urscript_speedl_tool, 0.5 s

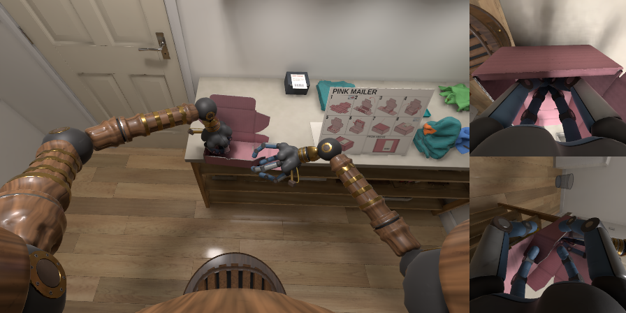R 104 793 452, -81 57 10, -33 -60 73, 66, tips 0 -43 179, 43 0 179, 0 43 179, -42 -1 179. L -55 837 560, 17 98 5, -60 7 79, 0, tips 0 10 178, 7 -2 178, -3 -10 179, -10 1 180. Base. Head 0 58. Camera 1678, 0 85 53, 100 0 0

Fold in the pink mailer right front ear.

speedl(in_tool([-0.004, 0.064, 0.062, 0.00, 0.00, 0.00]), a=5) # right
rq_move(169) # right
set_thumb([0.000, 0.000, 0.000]) # right
set_index([0.000, 0.000, 0.000]) # right
set_middle([0.000, 0.000, 0.000]) # right
set_ring([-0.002, 0.000, -0.001]) # right
speedl(in_tool([0.000, 0.000, 0.000, 0.00, 0.00, 0.00]), a=5) # left
rq_move(255) # left
set_thumb([0.000, 0.000, 0.000]) # left
set_index([0.000, 0.000, 0.000]) # left
set_middle([0.000, 0.000, 0.000]) # left
set_ring([0.000, 0.000, 0.000]) # left
set_base([0.000, 0.000, 0.000])
set_head([0.00, 0.00])
